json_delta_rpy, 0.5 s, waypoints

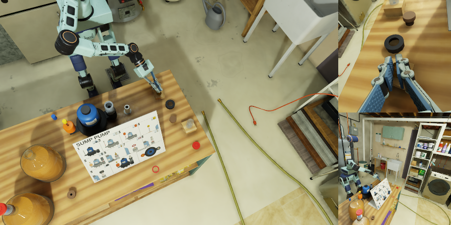R 589 250 73, 74 30 -60, 37 -93 -1, 8. Base. Camera 1235 -111 1388, -33 24 -91, 44 90 8

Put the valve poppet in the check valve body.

{"arm": {"position": {"x": -0.4, "y": 0.2, "z": 121.8}, "rotation": {"roll": -0.4, "pitch": -0.3, "yaw": 0.0}, "grip": 0.00}, "base": {"forward": 0.0, "left": 0.1, "turn_left": 0.0}}
